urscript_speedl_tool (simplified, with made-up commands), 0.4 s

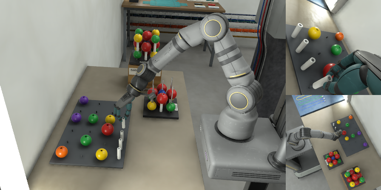R -54 663 878, 0 100 0, -89 0 -46, 5, tips 12 30 104, 17 50 106, 4 44 105. Base. Camera 747, 2 53 85, 100 -4 0

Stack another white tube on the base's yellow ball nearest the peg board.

speedl(in_tool([-0.046, -0.097, -0.146, 0.06, 0.02, -0.06]), a=5)
rq_move(255)
set_thumb([0.000, 0.000, 0.000])
set_index([0.000, 0.000, 0.000])
set_middle([0.000, 0.000, 0.000])
set_base([0.000, 0.000, 0.000])
